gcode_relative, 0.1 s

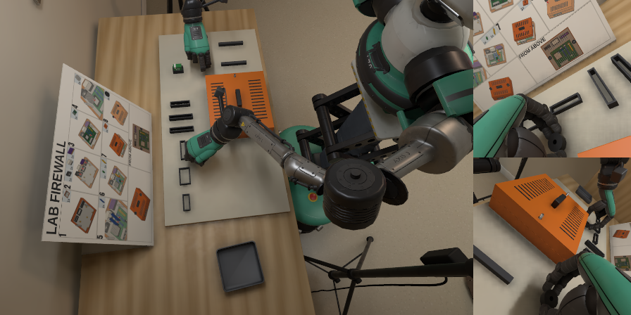R 541 -236 43, 0 0 -100, -9 100 0, 16, tips 15 31 124, 24 60 124, 6 64 125, -10 43 56, -22 42 51. L 577 100 30, -1 0 -100, -98 -18 1, 22, tips 15 -26 124, 24 -63 125, 6 -62 125, -10 -43 56, -22 -42 51. Base. Camera 545 454 850, -8 -38 -92, -99 13 4

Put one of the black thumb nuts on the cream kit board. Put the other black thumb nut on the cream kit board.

T1 G91 G1 X0.3 Y-0.4 Z-3.5 A0.0 B0.0 C0.0 S1.5
T1 M100 (thumb) -0.4 -5.4 1.9
T1 M100 (index) 0.7 3.1 1.3
T1 M100 (middle) 0.1 3.2 1.3
T2 G91 G1 X0.0 Y0.0 Z0.0 A0.0 B0.0 C0.0 S34.3
T2 M100 (thumb) -0.1 3.5 0.0
T2 M100 (index) 0.0 -4.5 0.5
T2 M100 (middle) 0.0 -4.7 0.0
T2 M100 (ring) 0.4 0.5 1.1
